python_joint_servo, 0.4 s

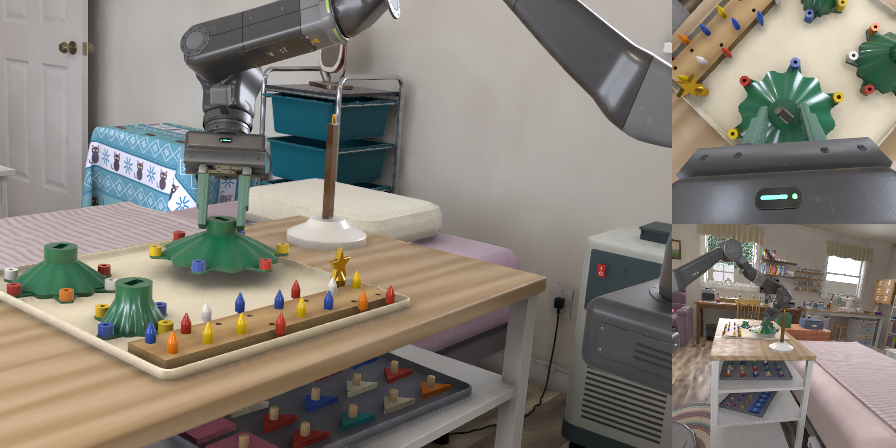R joints -28 65 43 30 86 61, 598 351 879, -42 34 -84, 63 77 0, 40. Torso joints 447. Base. Camera -381 1074 1158, 70 -67 -22, -68 -73 6
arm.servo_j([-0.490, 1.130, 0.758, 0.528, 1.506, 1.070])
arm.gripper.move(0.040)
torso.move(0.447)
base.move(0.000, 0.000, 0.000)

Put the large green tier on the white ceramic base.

arm.servo_j([-0.461, 1.000, 0.745, 0.538, 1.612, 1.182])
arm.gripper.move(0.034)
